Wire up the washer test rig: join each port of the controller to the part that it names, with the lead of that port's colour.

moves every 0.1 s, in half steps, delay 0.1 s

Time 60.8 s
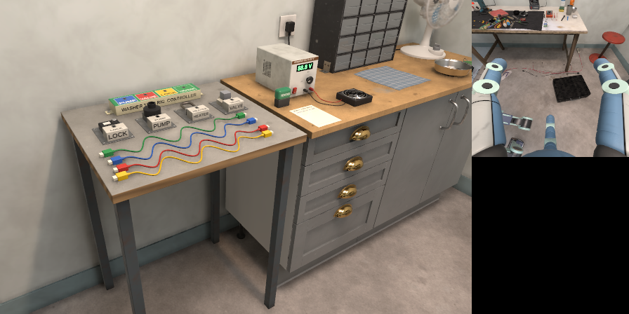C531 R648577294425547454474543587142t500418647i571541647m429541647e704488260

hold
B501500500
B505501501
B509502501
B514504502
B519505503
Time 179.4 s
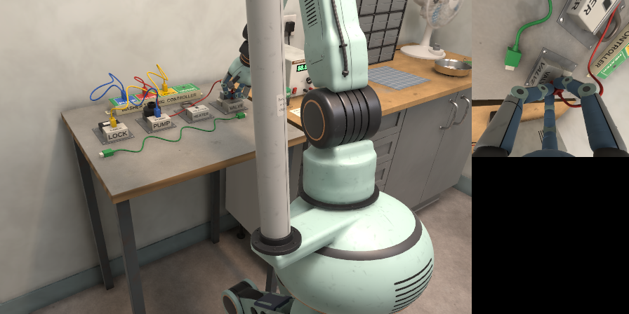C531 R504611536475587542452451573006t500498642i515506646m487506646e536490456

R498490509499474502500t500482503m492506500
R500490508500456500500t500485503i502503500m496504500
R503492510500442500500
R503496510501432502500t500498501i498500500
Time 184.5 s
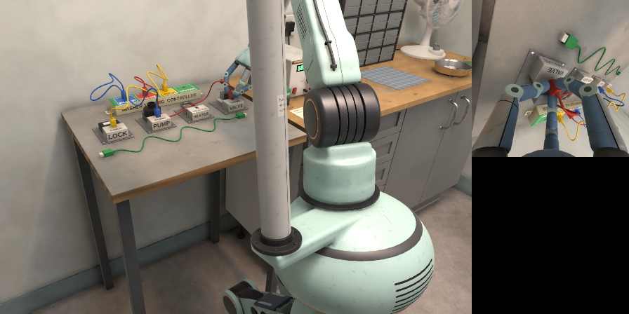C531 R504613541456586473428448453013t500491644i515508646m485510646e538511486

Rt500498501i489496495m508494496
Rt500498501i488495495m509493496
Rt500499500i487495494m510493495
Rt500500501i485494494m511492495
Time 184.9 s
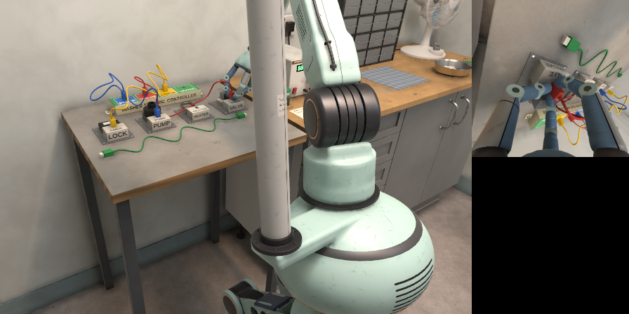C531 R504614541456586473428449453010t500494642i516507647m487509645e538511486

Rt500501500i484494493m512492494
Ri488495495m509494496
R498508499i496498499m503498499
R498502499501500498500t500498500i501501500m499501500
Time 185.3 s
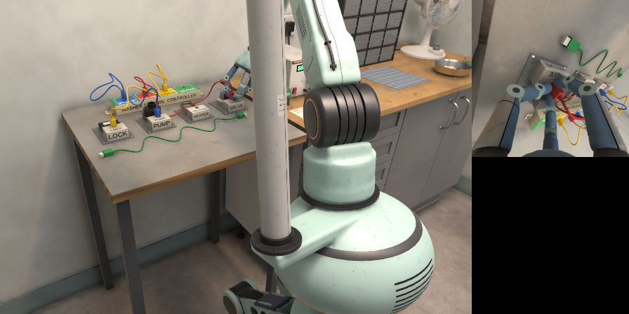C531 R504614541456586473428449453010t500494642i516506647m487509645e538511486

R500498500501500496500t500496500i503502500m497502500
R500494500503500495500
R501492502503500495500t500498500
R501490502503500495500i500501500m500501500
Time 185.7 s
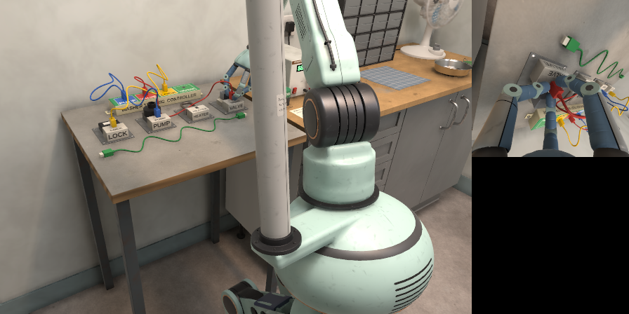C531 R504613541459587475427451452016t500490642i519507647m485510646e537510485

R501492502503500495500t500497501i499500500m501500500
R500494500t500496502i499501500m500500501
R500496500
R500498500
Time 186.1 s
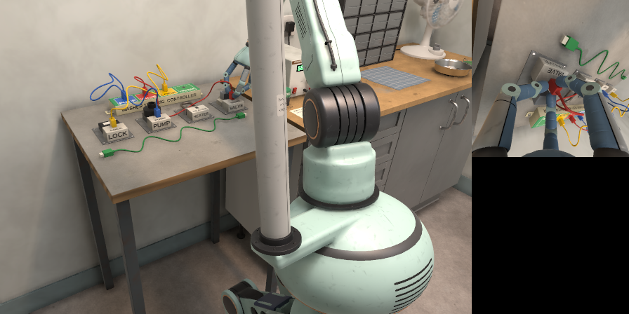C531 R504611541461589476425454452018t500487644i519508647m485510646e537509484

Rt500499500i499500500m500499500
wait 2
R500502500t500500503i494499500m504497500
Rt500499503
R499502498t500501502i498501499
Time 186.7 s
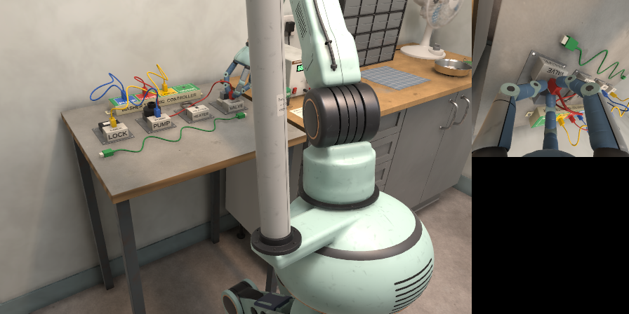C531 R504611541461589476425454452018t500486645i518508647m485509646e537509483

Rt500502500i497500499m501499499
R498502499t500505498i491496496m508496496
Rt500510494i483491491m516491491
R498500499t500515491i476487485m523487485
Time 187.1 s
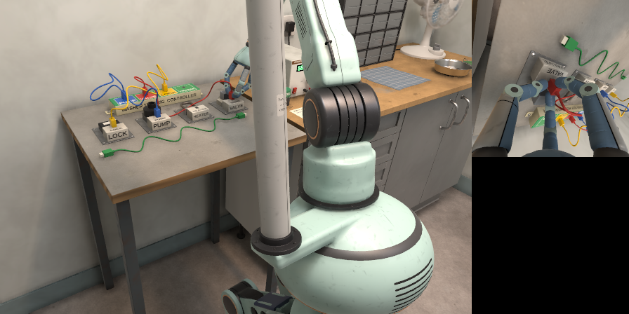C531 R504611541461589476425454452015t500488646i516508647m485508647e537509483

R498498501t500513492i475488484m524488484
R500492500
R501488502i475491485m524491485
R501482502
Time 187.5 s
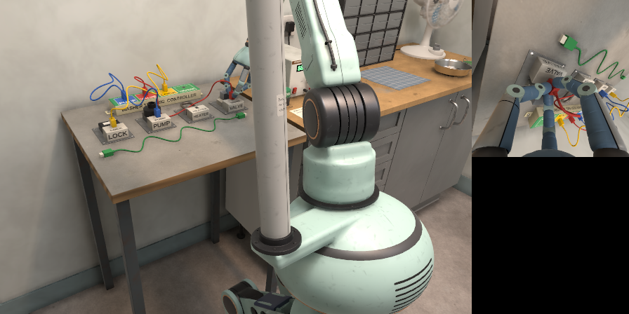C531 R504611540461589476425454452008t500494643i515504646m486504646e537508483

R502476501
R502480499
R500490500
R498492501
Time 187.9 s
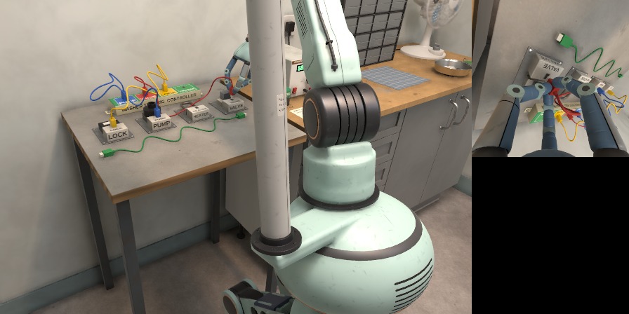C531 R504608541461589476425454452007t500494642i514504646m487504646e537507482

hold
hold
hold
hold
R499506498500498500500t500509495i475492485m525492485
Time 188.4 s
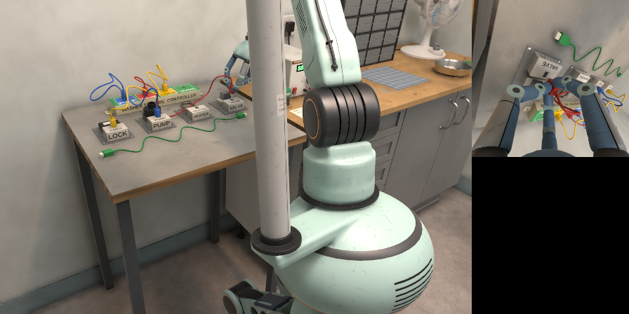C531 R504606541461589476425454452007t500494642i514504646m487504646e537507481

R499512498500496500500
R499514498
R500514500
R500512500
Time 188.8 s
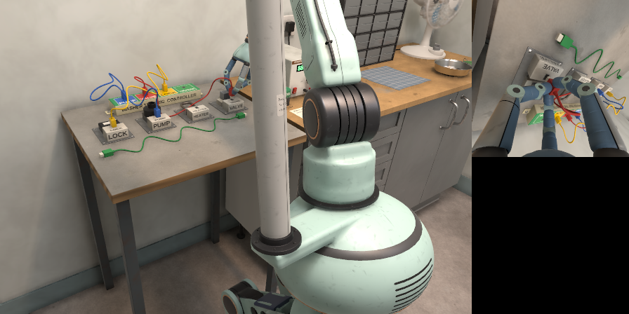C531 R503609540461589475426454450007t500494642i514504646m487504646e537507482

R500512500
R500508500i474492484m525492484
R500506500
R500506500
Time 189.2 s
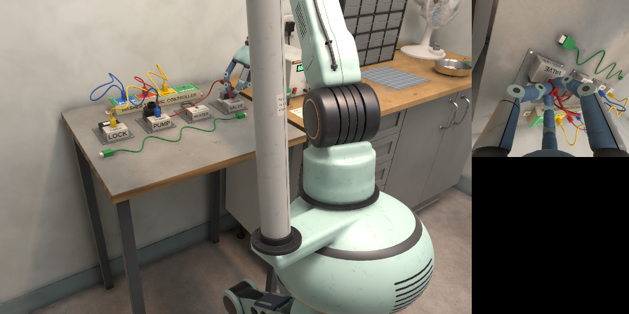C531 R504610540461589475426454450007t500495642i514505646m487504646e537508483

R499506498
R499506498
hold
hold
R500510500i472491482m528491482
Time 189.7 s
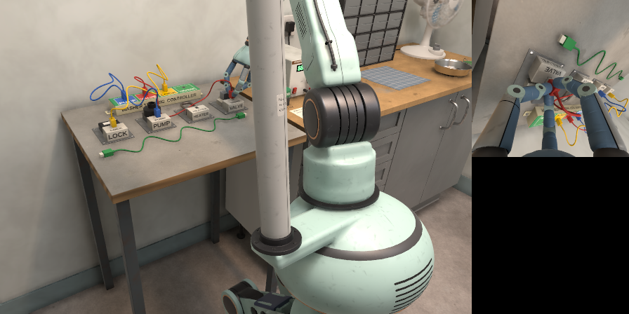C531 R504611540461589475426454450007t500495642i514505646m487504646e537508483

R498514501t500509495
R498518501i472490482
R498518499t500508495
R499520498t500507496
